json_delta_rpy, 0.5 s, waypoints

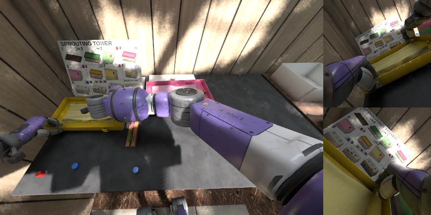R 609 117 51, 34 -15 -93, 93 -12 36, 0, tips 15 40 123, 21 52 125, 4 52 124, -12 52 123. L 484 376 52, 34 -16 -93, -92 13 -36, 0, tips 15 -39 124, 19 -52 124, 6 -52 125, -13 -53 123. Base. Camera 169 -16 482, 61 -13 -78, -21 -98 0

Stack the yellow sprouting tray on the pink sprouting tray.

{"right": {"position": {"x": 0.0, "y": -0.1, "z": 22.5}, "rotation": {"roll": -0.1, "pitch": -0.1, "yaw": -0.2}, "thumb": {"thumb_x": 4.4, "thumb_y": 32.2, "thumb_z": -17.5}, "index": {"index_x": -2.3, "index_y": -19.0, "index_z": -9.6}, "middle": {"middle_x": 0.5, "middle_y": -8.7, "middle_z": -5.0}, "ring": {"ring_x": 1.3, "ring_y": -9.9, "ring_z": -4.9}}, "left": {"position": {"x": 0.0, "y": 0.4, "z": 23.8}, "rotation": {"roll": 0.0, "pitch": 0.0, "yaw": 0.5}, "thumb": {"thumb_x": 5.1, "thumb_y": -34.9, "thumb_z": -18.5}, "index": {"index_x": 0.7, "index_y": 17.5, "index_z": -9.2}, "middle": {"middle_x": -1.2, "middle_y": 10.1, "middle_z": -5.8}, "ring": {"ring_x": 1.6, "ring_y": 9.7, "ring_z": -4.6}}}
